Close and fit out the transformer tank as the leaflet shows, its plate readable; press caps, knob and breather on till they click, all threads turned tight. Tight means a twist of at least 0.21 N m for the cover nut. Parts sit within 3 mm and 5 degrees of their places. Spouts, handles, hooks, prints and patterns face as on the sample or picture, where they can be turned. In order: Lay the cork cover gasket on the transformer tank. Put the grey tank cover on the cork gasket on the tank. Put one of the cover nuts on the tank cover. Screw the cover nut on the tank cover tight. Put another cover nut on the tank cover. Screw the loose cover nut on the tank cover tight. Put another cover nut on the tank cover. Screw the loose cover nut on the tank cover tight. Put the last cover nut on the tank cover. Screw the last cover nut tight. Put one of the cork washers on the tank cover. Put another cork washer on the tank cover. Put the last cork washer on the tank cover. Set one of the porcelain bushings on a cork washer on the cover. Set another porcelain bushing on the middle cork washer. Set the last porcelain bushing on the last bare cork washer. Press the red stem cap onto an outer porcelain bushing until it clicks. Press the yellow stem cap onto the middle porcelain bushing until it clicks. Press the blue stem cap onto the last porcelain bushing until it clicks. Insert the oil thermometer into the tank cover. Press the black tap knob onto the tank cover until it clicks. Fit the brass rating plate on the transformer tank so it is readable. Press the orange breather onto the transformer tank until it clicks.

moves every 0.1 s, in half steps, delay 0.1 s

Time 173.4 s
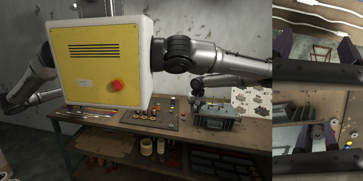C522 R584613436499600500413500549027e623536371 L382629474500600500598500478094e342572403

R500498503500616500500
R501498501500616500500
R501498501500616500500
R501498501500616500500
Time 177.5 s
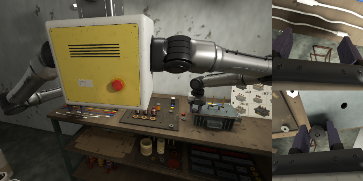C522 R584613436501600500598500480029e624533373 L382629474500600500598500478094e342572403

hold
hold
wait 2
R500500500500548500500
R500500500500596500500
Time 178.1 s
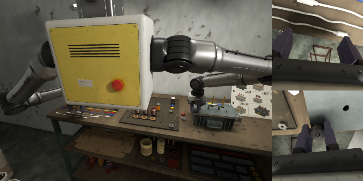C522 R584613436500600500598500479027e624533373 L382629474500600500598500478094e342572403

R500500500500614500500
R500500500500616500500
R500500500500616500500
R500500500500616500500
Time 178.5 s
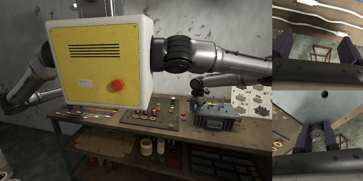C522 R584613436500600500548500412027e624535372 L382629474500600500598500478094e342572404

R500500500500616500500e500498503
R500500500500616500500
R500500500500614500500
R500500500500616500500
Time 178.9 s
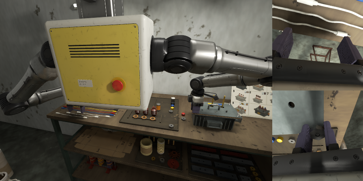C522 R584613436500600500465500406027e624535372 L382629474500600500598500478094e342572404

R500498500500616500500
R500498500500616500500
R501498501500616500500
R501498501500614500500
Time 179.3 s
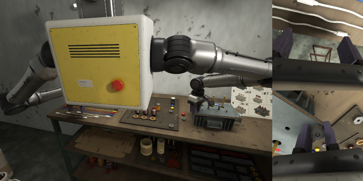C522 R584613436500600500406500466027e623536371 L382629474500600500598500478094e342572403

R501498501500614500500
R501498501500616500500
R501498501500616500500e500496503
R501498501500616500500
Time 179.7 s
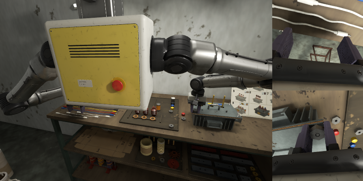C522 R584613436500600500413500549027e623536371 L382629474500600500598500478094e342572403

R501498501500616500500
R501498501500616500500
R501498501500616500500
R501498501500616500500
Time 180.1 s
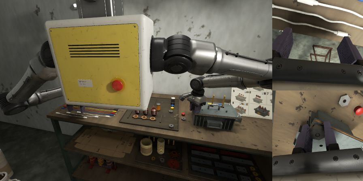C522 R584613436500600500492500600027e623537371 L382629474500600500598500478094e342572403

R501498501500614500500
R501498501500608500510
R501498501500574500500
R501498501500534500500
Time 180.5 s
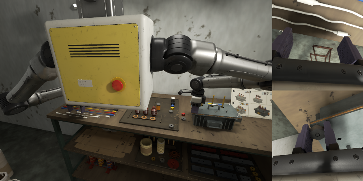C522 R584613436500600500557500582027e623538370 L382629474500600500598500478094e342572403

R501498501500512500500
hold
hold
hold
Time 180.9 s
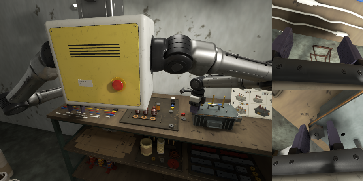C522 R584613436500600500565500576037e623538370 L382629474500600500598500478094e342572404

hold
R500500500500452500500
R499500499500404500500
R499500499500386500500
R500502500500384500500e502492507
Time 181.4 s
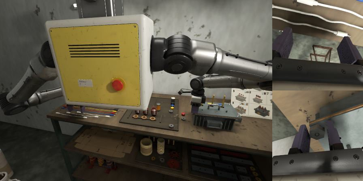C522 R584613436500600500525500597037e623538370 L382629474500600500598500478094e342572403

R500502500500384500500
R501500501500384500500
R500500500500384500500
R500500500500384500500
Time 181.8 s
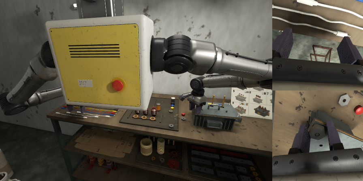C522 R584613436500600500442500581037e623536371 L382629474500600500598500478094e342572404

R500500500500386500500
R500500500500384500500
R500500500500384500500
R500500500500384500500
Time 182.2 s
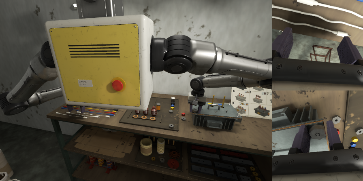C522 R584613436500600500400500509037e623536371 L382629474500600500598500478094e342572403

R500500500500384500500
R500500500500386500500e500492508
R500500500500386500500
R500500500500384500500
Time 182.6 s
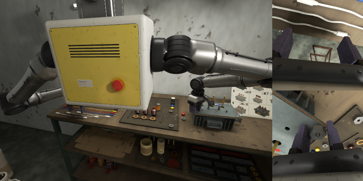C522 R584613436500600500428500430037e624535372 L382629474500600500598500478094e342572403

R500500500500384500500
R500500500501384499500
R500500500501384499500
R500500500500386500500
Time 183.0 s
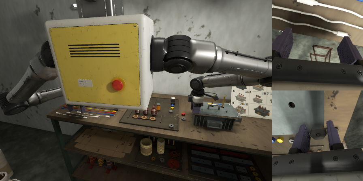C522 R584613436501600500518500402037e624534372 L382629474500600500598500478094e342572403

R500500500500386500500
R500500500500384500500
R500498500500384500500
R500500500500392500463
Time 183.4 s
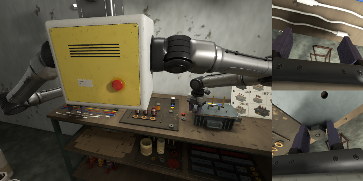C522 R584613436500600500580500440037e624534373 L382629474500600500598500478094e342572403

R500500500500426500500
R500500500500466500500
R500500500500488500500
hold
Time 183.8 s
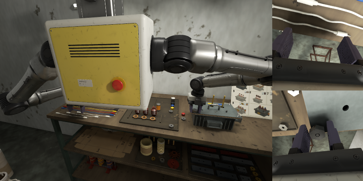C522 R584613436500600500598500482030e624534373 L382629474500600500598500478094e342572403

hold
hold
hold
R500500500500550500500e500496506
R500500500500598500500
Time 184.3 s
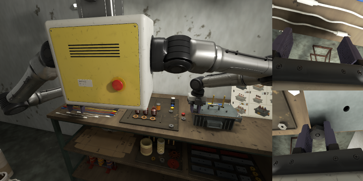C522 R584613436500600500598500479027e624533373 L382629474500600500598500478094e342572403

R500500500500614500500
R500500500500614500500
R500500500500614500500
R500500500500616500500
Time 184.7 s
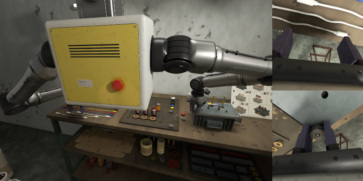C522 R584613436500600500549500413027e624534373 L382629474500600500598500478094e342572404

R500500500500616500500
R500500500500616500500
R500500500500616500500
R499500501500616500500
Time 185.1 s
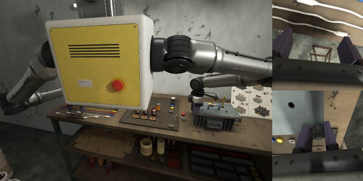C522 R584613436500600500465500406027e623535372 L382629474500600500598500478094e342572403

R499498501500616500500
R499498501500614500500e500498503
R499498501500616500500
R500498503500616500500
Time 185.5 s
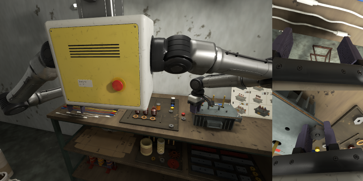C522 R584613436500600500403500476027e623535372 L382629474500600500598500478094e342572404

R500498503500616500500
R501498501500616500500
R501498501500616500500
R501498501500616500500
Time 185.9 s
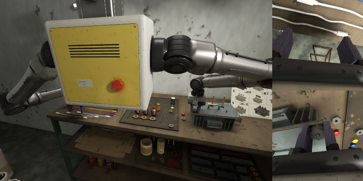C522 R584613436500600500413500550027e623536371 L382629474500600500598500478094e342572403

R501498501500616500500
R501498501500616500500
R501498501500614500500e500498500
R501498501500616500500
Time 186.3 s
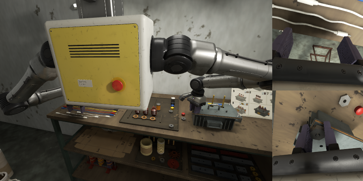C522 R584613436500600500481500598027e623537371 L382629474500600500598500478094e342572403

R501498501500616500500
R501498501500608500510
R501498501500574500500
R501498501500536500500
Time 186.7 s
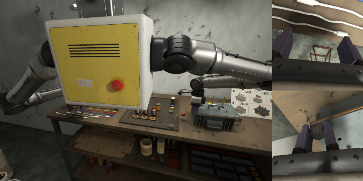C522 R584613436500600500558500582027e623538370 L382629474500600500598500478094e342572403

R501498501500512500500
hold
hold
hold
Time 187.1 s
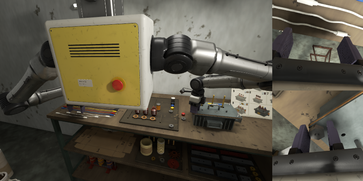C522 R584613436500600500565500576037e623538370 L382629474500600500598500478094e342572403

hold
hold
R500500500500452500500
R499500499500404500500
R499500499500386500500
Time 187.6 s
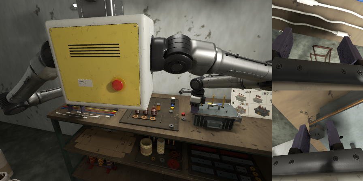C522 R584613436500600500535500594037e623538370 L382629474500600500598500478094e342572403

R500502500500384500500
R500502500500384500500e503492506
R500500500500384500500
R500498500500384500500
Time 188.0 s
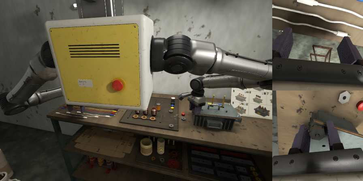C522 R584613436500600500442500582037e623537371 L382629474500600500598500478094e342572404

R500500500500384500500
R500500500500386500500
R500500500500386500500
R500500500500384500500
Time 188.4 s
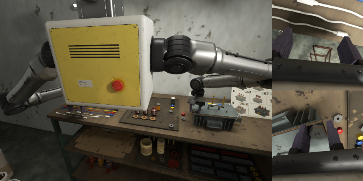C522 R584613436500600500400500510037e623536371 L382629474500600500598500478094e342572404

R500500500500384500500
R500500500500386500500
R500500500500386500500e502492504
R500500500500384500500
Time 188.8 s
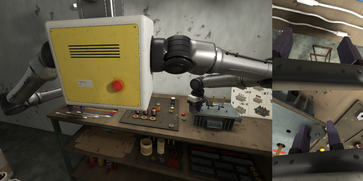C522 R584613436500600500421500439037e623535372 L382629474500600500598500478094e342572403

R501500501500384500500
R500500500500386500500
R500500500500384500500
R500500500500384500500
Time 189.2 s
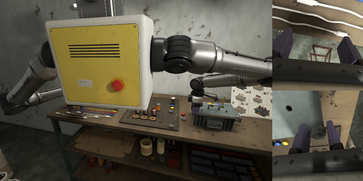C522 R584613436500600500506500400037e624535372 L382629474500600500598500478094e342572403

R500500500500384500500
R500500500500384500500
R500500500500386500500
R500500500500386500500e502492504
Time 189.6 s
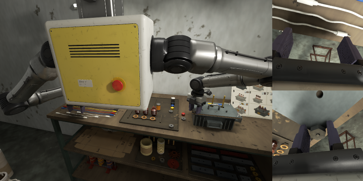C522 R584613436500600500580499440037e624534373 L382629474500600500598500478094e342572403

R500500500501392501463
R500500500501426501500
R500500500500466500500
R500500500500490500500
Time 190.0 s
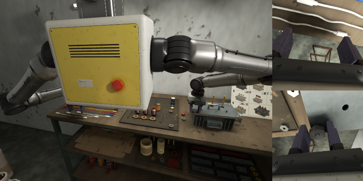C522 R584613436500600500598500480031e624533373 L382629474500600500598500478094e342572404

hold
R500500500500500500500
hold
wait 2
R500500500500544500500
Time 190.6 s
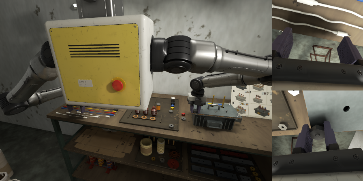C522 R584613436500600500598500482027e624533373 L382629474500600500598500478094e342572403

R500500500500588500500
R500500500500604500500
R500500500500604500500
R500500500500604500500
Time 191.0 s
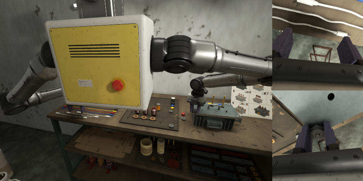C522 R584613436500600500555500416027e624534373 L382629474500600500598500478094e342572404

R500500500500606500500
R500500500500606500500
R500500500500606500500e500498503
R500500500500604500500
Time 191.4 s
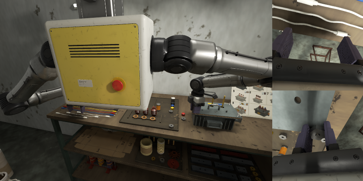C522 R584613436500600500479500402027e624535372 L382629474500600500598500478094e342572403

R499500501500604500500
R499500501500604500500
R499500501500606500500
R499498501500606500500
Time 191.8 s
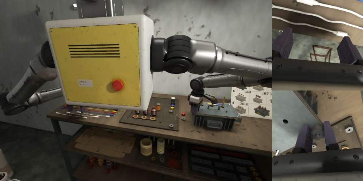C522 R584613436500600500422500438027e623535372 L382629474500600500598500478094e342572404

R499498501500606500500
R500498503500606500500
R500498503500606500500
R500498503500604500500
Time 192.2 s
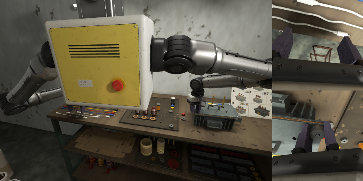C522 R584614436500600500401500512027e623536371 L382629474500600500598500478094e342572403

R500498503500600500500e501498499
R501498501500578500500
R501498501500552500500
R501498501500540500500
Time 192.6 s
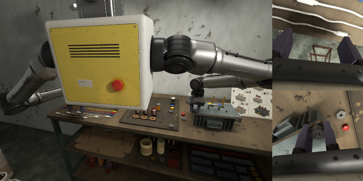C522 R584614436500600500426500567027e623536371 L382629474500600500598500478094e342572403

R501498501500536500500
R501498501500526500500
R501498501500518500500
R501498501500516500500
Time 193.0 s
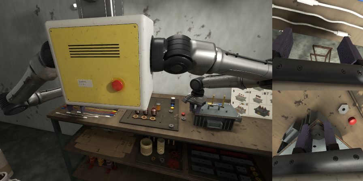C522 R584614436500600500438500578027e623537371 L382629474500600500598500478094e342572403

R501498501500514500500
R501498501500514500500
R501500501500498500500
hold
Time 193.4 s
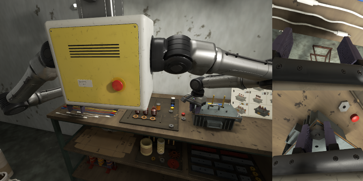C522 R584614436500600500442500581027e623537371 L382629474500600500598500478094e342572404

hold
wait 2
R501500501500496500511
hold
hold
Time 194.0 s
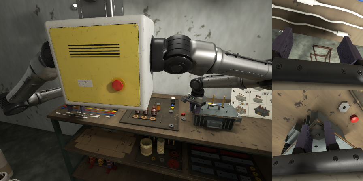C522 R584614436500600500441500581027e623537371 L382629474500600500598500478094e342572403

hold
R499500499
hold
R499494499
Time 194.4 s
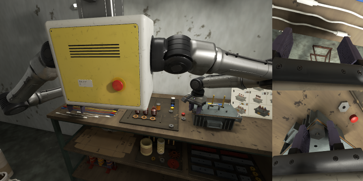C522 R584613436500600500440500580038e623537371 L382629474500600500598500478094e342572403

R500478500
R499462504500496500503
R493446510500486500500
R483452525500466500500
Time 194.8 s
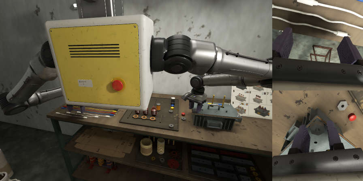C522 R584606437500600500437500577038e624534371 L382629474500600500598500478094e342572403

R471484547500434500500
R460514561500412500500
R457526564500404500500
R459526565500402500500e479540573
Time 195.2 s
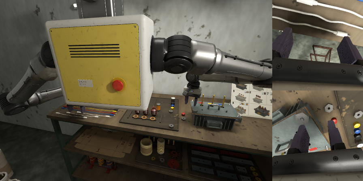C522 R577605447500600500407500538041e621542383 L382629474500600500598500478094e342572404

R459526565500402500500e478530575
R460526564501402499500
R459526563501402501500
R459528563501402501500
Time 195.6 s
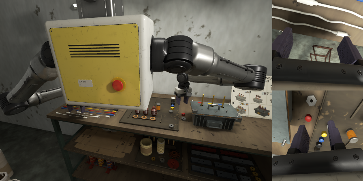C522 R567612463500600500410500457041e615549398 L382629474500600500598500478094e342572404

R462534560500402500500
R465542552501404499500
R472552542500408500500
R481554529500420500500
